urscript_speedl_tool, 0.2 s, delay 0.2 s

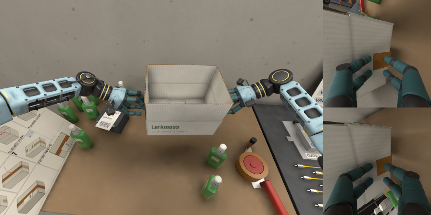R 238 452 404, -83 56 -1, 56 83 0, 23, tips 18 -17 130, 19 22 131, -19 22 131, -19 -16 129. L -84 453 398, 83 55 1, -55 83 -1, 26, tips 18 22 131, 19 -20 130, -19 -19 130, -19 22 131. Base. Head 0 49. Camera 647, 0 75 66, 100 0 0

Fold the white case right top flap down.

speedl(in_tool([-0.004, 0.130, 0.097, -0.41, 0.09, 0.09]), a=5) # right
rq_move(192) # right
set_thumb([0.000, 0.000, 0.000]) # right
set_index([0.000, 0.000, 0.000]) # right
set_middle([0.000, 0.000, 0.000]) # right
set_ring([0.000, 0.000, 0.000]) # right
speedl(in_tool([-0.037, 0.090, 0.138, -0.42, 0.09, 0.09]), a=5) # left
rq_move(175) # left
set_thumb([0.000, 0.000, 0.000]) # left
set_index([0.000, -0.007, -0.001]) # left
set_middle([0.000, -0.006, -0.002]) # left
set_ring([0.000, 0.000, 0.000]) # left
set_base([0.000, 0.000, 0.00])
set_head([0.00, 0.00])
